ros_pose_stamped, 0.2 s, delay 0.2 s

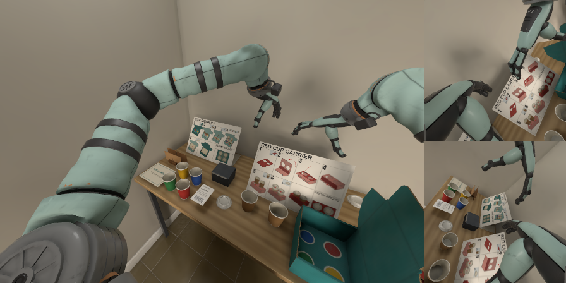R 568 6 1248, 0 0 -100, 50 87 0, 81, tips 13 -31 89, 18 110 90, 3 111 91. L 561 156 1299, 0 0 -100, -96 29 0, 81, tips 13 20 98, 18 -99 98, 4 -100 100. Base. Head 34 29. Camera 92 54 1490, 70 49 -51, 56 -83 -2
right_pose: {position: {x: 0.5682, y: 0.0056, z: 1.2484}, orientation: {x: 0.259, y: 0.966, z: 0.000, w: 0.001}}
right_gripper: {position: 0.0806}
right_thumb: {thumb_x: 0.0130, thumb_y: -0.0309, thumb_z: 0.0893}
right_index: {index_x: 0.0178, index_y: 0.1103, index_z: 0.0896}
right_middle: {middle_x: 0.0034, middle_y: 0.1108, middle_z: 0.0912}
left_pose: {position: {x: 0.5607, y: 0.1559, z: 1.2993}, orientation: {x: -0.595, y: 0.804, z: -0.001, w: 0.001}}
left_gripper: {position: 0.0806}
left_thumb: {thumb_x: 0.0129, thumb_y: 0.0203, thumb_z: 0.0978}
left_index: {index_x: 0.0182, index_y: -0.0987, index_z: 0.0983}
left_middle: {middle_x: 0.0036, middle_y: -0.0999, middle_z: 0.0996}
base: {forward: 0.0000, left: 0.0000, turn_left: 0.000}
head: {pan: 0.597, tilt: 0.500}

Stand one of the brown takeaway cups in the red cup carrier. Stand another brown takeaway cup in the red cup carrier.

right_pose: {position: {x: 0.5687, y: 0.0047, z: 1.2482}, orientation: {x: 0.259, y: 0.966, z: 0.000, w: 0.001}}
right_thumb: {thumb_x: 0.0130, thumb_y: -0.0311, thumb_z: 0.0892}
right_middle: {middle_x: 0.0033, middle_y: 0.1110, middle_z: 0.0911}
left_pose: {position: {x: 0.5609, y: 0.1547, z: 1.2994}, orientation: {x: -0.595, y: 0.804, z: 0.000, w: 0.001}}
left_thumb: {thumb_x: 0.0127, thumb_y: 0.0200, thumb_z: 0.0985}
left_index: {index_x: 0.0180, index_y: -0.0986, index_z: 0.0988}
left_middle: {middle_x: 0.0036, middle_y: -0.1000, middle_z: 0.0996}
base: {forward: 0.0012, left: 0.0869, turn_left: -0.068}
